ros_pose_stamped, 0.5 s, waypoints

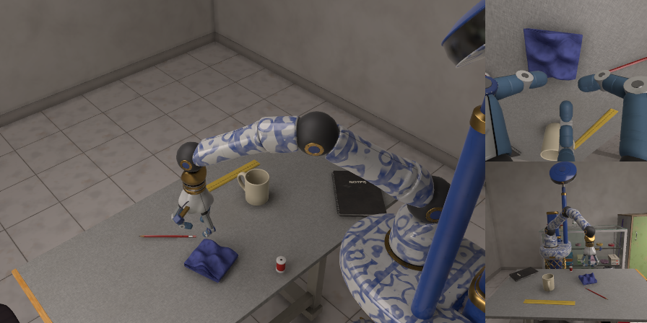R 507 363 136, -1 0 -100, 99 -11 -1, 39, tips 0 -34 136, 21 12 133, -21 12 133. Camera -322 909 1191, 58 -50 -64, -66 -75 -1
pose: {position: {x: 0.5074, y: 0.3625, z: 0.1356}, orientation: {x: -0.743, y: -0.669, z: 0.003, w: 0.001}}
gripper: {position: 0.0394}
thumb: {thumb_x: 0.0000, thumb_y: -0.0339, thumb_z: 0.1365}
index: {index_x: 0.0212, index_y: 0.0125, index_z: 0.1327}
middle: {middle_x: -0.0212, middle_y: 0.0124, middle_z: 0.1328}

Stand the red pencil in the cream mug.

pose: {position: {x: 0.5888, y: 0.3470, z: 0.0643}, orientation: {x: -0.889, y: -0.458, z: 0.002, w: 0.002}}
gripper: {position: 0.0229}
thumb: {thumb_x: 0.0000, thumb_y: -0.0216, thumb_z: 0.1327}
index: {index_x: 0.0152, index_y: 0.0093, index_z: 0.1327}
middle: {middle_x: -0.0152, middle_y: 0.0093, middle_z: 0.1327}
